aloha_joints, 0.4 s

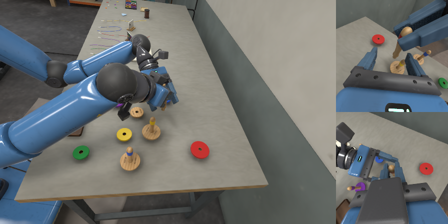R joints -28 52 68 23 -73 -26, 713 211 201, 44 66 -61, 83 -56 0, 18. L joints 18 36 82 56 -89 127, 713 225 141, 53 -70 -48, -78 -62 5, 78. Torso joints 554. Camera 705 -186 558, 4 67 -74, 99 9 14
[0.308, 0.632, 1.437, 0.972, -1.545, 2.218, 0.83, -0.481, 0.916, 1.183, 0.408, -1.272, -0.447, 0.19, 0.554]

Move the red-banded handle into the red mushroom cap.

[0.168, 0.702, 1.250, 0.789, -1.239, 2.308, 0.99, -0.374, 1.081, 0.952, 0.520, -1.270, -0.593, 0.00, 0.554]
